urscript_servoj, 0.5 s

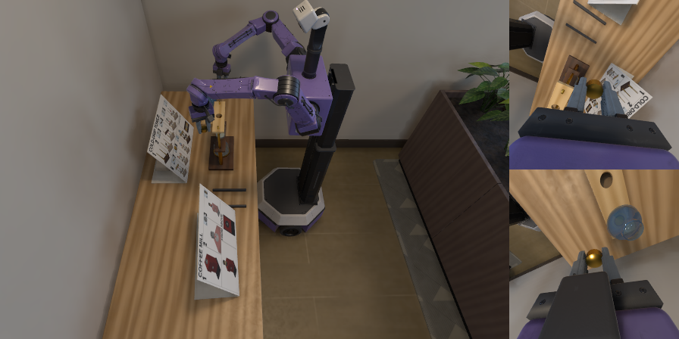R joints 126 62 45 107 -52 -88 -13, 480 -320 943, 0 0 -100, 97 -25 0, 29. L joints 158 19 15 87 3 -90 -30, 521 269 1144, 0 0 -100, 94 34 0, 29. Torso joints 748. Base. Camera 345 1216 2109, -4 -60 -80, -100 1 4
servoj([2.1929, 1.0777, 0.7889, 1.8676, -0.9074, -1.5290, -0.2210]) # right
rq_move(176) # right
servoj([2.7507, 0.3368, 0.2562, 1.5243, 0.0460, -1.5713, -0.5294]) # left
rq_move(176) # left
set_torso([0.748])
set_base([0.000, 0.000, 0.0000])

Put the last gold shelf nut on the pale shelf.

servoj([2.1963, 1.0789, 0.7880, 1.8716, -0.9065, -1.5309, -0.2178]) # right
rq_move(205) # right
servoj([2.7597, 0.3391, 0.2543, 1.5319, 0.0463, -1.5727, -0.5283]) # left
rq_move(205) # left
set_base([-0.003, 0.000, -0.0028])
